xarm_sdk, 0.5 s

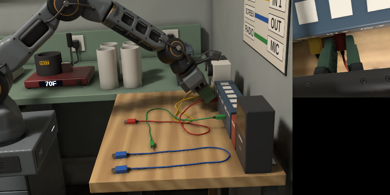R 698 85 54, 60 -4 -80, -7 -100 0, 19. Camera 486 -998 442, 1 94 -33, 100 -3 -7
arm.set_servo_cartesian([698.1, 85.4, 53.6, 179.7, -36.9, -3.7])
arm.set_gripper_position(168)

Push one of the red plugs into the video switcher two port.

arm.set_servo_cartesian([696.7, 85.9, 53.4, 179.7, -37.0, -3.6])
arm.set_gripper_position(304)
